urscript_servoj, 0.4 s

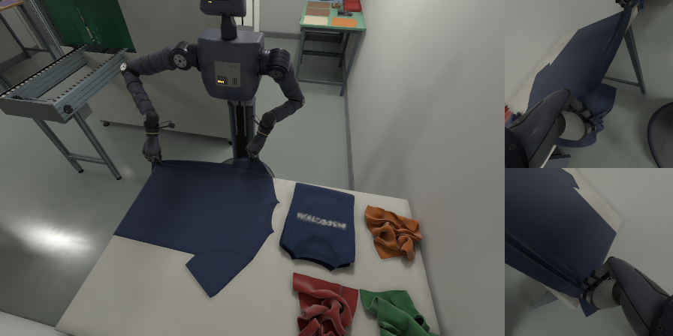R joints -2 75 -34 123 25 -43 53, 407 -323 847, 0 0 -100, 99 15 0, 1, tips 16 37 125, 22 52 126, 3 53 126, -12 47 122, -27 49 110. L joints -32 20 -12 141 16 -69 -8, 287 148 846, 0 0 -100, -85 52 0, 0, tips 15 -37 125, 21 -50 126, 4 -47 125, -12 -47 122, -28 -49 109. Torso joints 754. Base. Camera 1153 327 1767, -65 -13 -75, -20 98 -1
servoj([-0.0300, 1.3075, -0.5997, 2.1535, 0.4350, -0.7574, 0.9240]) # right
rq_move(253) # right
set_thumb([0.016, 0.037, 0.125]) # right
set_index([0.022, 0.052, 0.126]) # right
set_middle([0.003, 0.053, 0.126]) # right
set_ring([-0.012, 0.047, 0.122]) # right
set_little([-0.027, 0.049, 0.110]) # right
servoj([-0.5515, 0.3496, -0.2047, 2.4650, 0.2778, -1.1997, -0.1417]) # left
rq_move(255) # left
set_thumb([0.015, -0.037, 0.125]) # left
set_index([0.021, -0.050, 0.126]) # left
set_middle([0.004, -0.047, 0.125]) # left
set_ring([-0.012, -0.047, 0.122]) # left
set_little([-0.028, -0.049, 0.109]) # left
set_torso([0.754])
set_base([0.000, 0.000, 0.0000])

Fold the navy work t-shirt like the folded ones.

servoj([-0.0321, 1.3095, -0.5994, 2.1550, 0.4336, -0.7564, 0.9262]) # right
rq_move(255) # right
set_thumb([0.019, 0.073, 0.106]) # right
set_index([0.019, 0.031, 0.116]) # right
set_middle([0.005, 0.042, 0.120]) # right
set_ring([-0.012, 0.048, 0.122]) # right
servoj([-0.5536, 0.3498, -0.2046, 2.4664, 0.2769, -1.1992, -0.1416]) # left
set_thumb([0.019, -0.074, 0.106]) # left
set_index([0.019, -0.029, 0.115]) # left
set_middle([0.005, -0.038, 0.120]) # left
